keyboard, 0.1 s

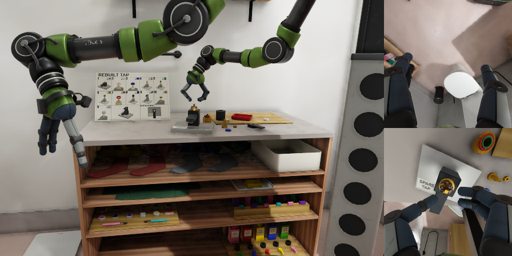R 17 202 1346, -2 100 -1, 95 2 32, 33, tips 0 -26 130, 12 25 131, -12 24 131. L -294 215 595, 0 100 0, 81 0 -58, 126, tips 0 75 145, 12 -74 147, -12 -74 147. Base. Camera 344, 0 24 97, 100 -1 0

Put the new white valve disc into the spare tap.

R> f2 x1
